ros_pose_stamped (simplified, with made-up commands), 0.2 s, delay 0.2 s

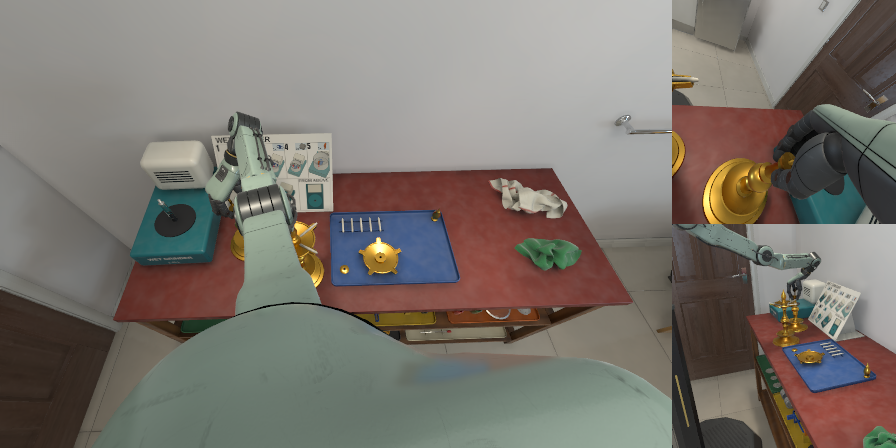R 709 47 206, 0 0 -100, -38 93 0, 11, tips 20 40 148, 30 69 149, 9 72 150, -14 52 68. Base. Head -23 57. Camera 95 -28 939, 50 -22 -84, -40 -92 0
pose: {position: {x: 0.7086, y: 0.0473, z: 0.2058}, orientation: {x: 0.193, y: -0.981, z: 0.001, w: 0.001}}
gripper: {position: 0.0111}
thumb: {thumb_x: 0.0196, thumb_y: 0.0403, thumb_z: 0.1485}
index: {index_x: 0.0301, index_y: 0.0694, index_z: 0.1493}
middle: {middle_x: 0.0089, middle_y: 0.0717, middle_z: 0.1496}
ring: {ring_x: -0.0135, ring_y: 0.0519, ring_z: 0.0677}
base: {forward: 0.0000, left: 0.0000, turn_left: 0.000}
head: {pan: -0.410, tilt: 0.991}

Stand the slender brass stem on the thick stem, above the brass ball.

pose: {position: {x: 0.7049, y: 0.0456, z: 0.2057}, orientation: {x: 0.193, y: -0.981, z: 0.001, w: 0.001}}
gripper: {position: 0.0000}
thumb: {thumb_x: 0.0194, thumb_y: 0.0487, thumb_z: 0.1464}
index: {index_x: 0.0294, index_y: 0.0658, index_z: 0.1482}
middle: {middle_x: 0.0085, middle_y: 0.0661, middle_z: 0.1473}
ring: {ring_x: -0.0135, ring_y: 0.0520, ring_z: 0.0677}
